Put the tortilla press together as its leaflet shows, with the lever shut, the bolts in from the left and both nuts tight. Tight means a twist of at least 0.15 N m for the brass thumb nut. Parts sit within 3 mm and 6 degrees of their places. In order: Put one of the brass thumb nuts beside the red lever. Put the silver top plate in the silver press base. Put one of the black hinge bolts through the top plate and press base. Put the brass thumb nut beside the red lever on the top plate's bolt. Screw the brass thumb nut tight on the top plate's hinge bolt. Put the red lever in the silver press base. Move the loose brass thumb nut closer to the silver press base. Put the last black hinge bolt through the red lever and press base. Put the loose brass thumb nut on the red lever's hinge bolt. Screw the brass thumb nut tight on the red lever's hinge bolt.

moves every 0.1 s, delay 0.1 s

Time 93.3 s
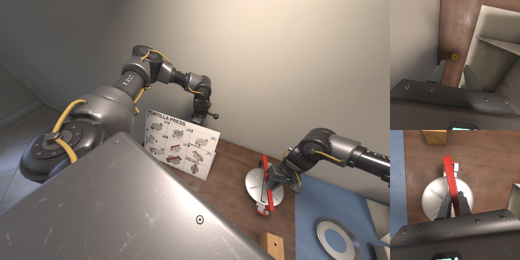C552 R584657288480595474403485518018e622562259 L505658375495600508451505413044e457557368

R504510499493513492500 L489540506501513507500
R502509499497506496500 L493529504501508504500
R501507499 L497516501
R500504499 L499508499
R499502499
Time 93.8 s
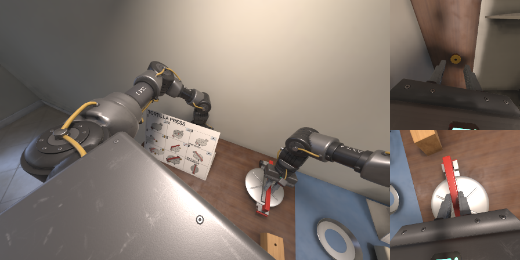C552 R586663287485593466408500540018e615564264 L500678378487598511434500425044e464569366

L500501499500500500500
R500499500
hold
L500499500
hold
R500500500
R500502500
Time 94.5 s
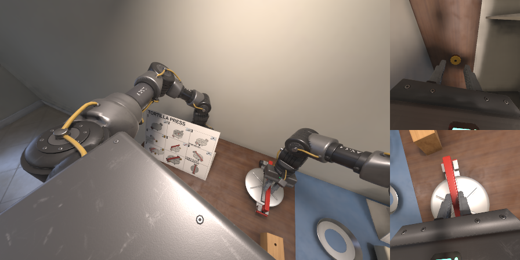C552 R586664287485593466408500540018e615564264 L500678379487598512434500425044e464569366

R500503500
R500504500
R500504500
R500505499
R500505499
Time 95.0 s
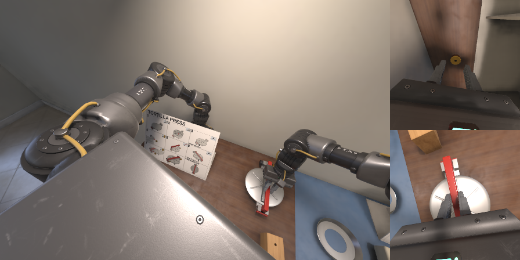C552 R586666288485593466408500540018e615566264 L500678379487598512434500425044e464569366

R500505500
R500504500
R500504499
R499504499
R499504498500500501500
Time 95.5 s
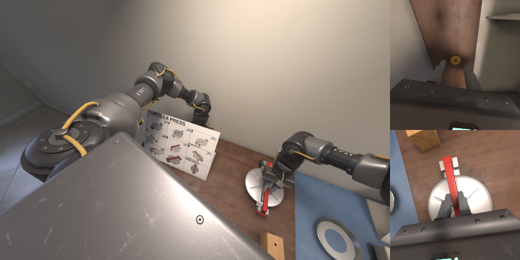C552 R586668287485593466408500540018e614568265 L500678379487598512434500425044e464569366

R499504498
R500504499
R500503500
hold
hold
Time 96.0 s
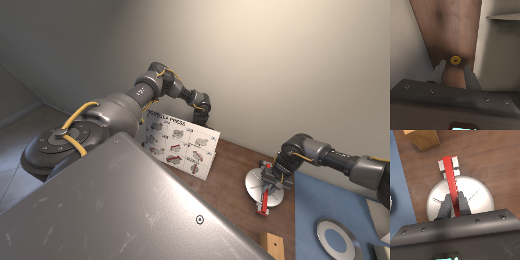C552 R586671287484593466408499540018e614570264 L500678379487598512434500425044e464569366

L500506500
L500513500
L500517499
L500517500
L500511500
